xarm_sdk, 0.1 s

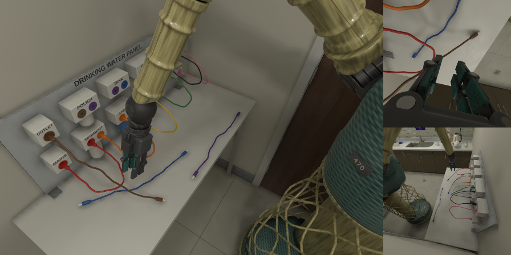R 761 -230 204, 24 21 -95, -68 73 -1, 29. Base. Camera 683 231 867, -17 -67 -72, -98 20 4
arm.set_servo_cartesian([760.9, -230.4, 204.5, -179.5, 18.7, -137.0])
arm.set_gripper_position(222)
base.move(0.0, 0.0, 0.0)

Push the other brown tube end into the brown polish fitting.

arm.set_servo_cartesian([747.9, -226.3, 192.2, -179.4, 20.5, -144.0])
